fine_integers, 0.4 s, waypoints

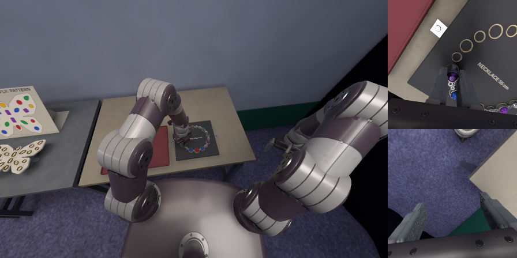R 326 -391 137, 0 1 -100, 43 91 0, 94. L 398 94 46, 0 0 -100, 67 -75 -1, 20. Base. Camera 13 4 790, 55 4 -83, 7 -100 0
32642,-39115,13730,-6837,-30624,-73,9400,39769,9441,4604,-29298,-11164,41,1990,0,0,0

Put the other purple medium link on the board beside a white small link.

32642,-39098,13739,-6837,-30627,-65,9400,39747,9557,4132,-29382,-10910,52,1503,4,-1,1
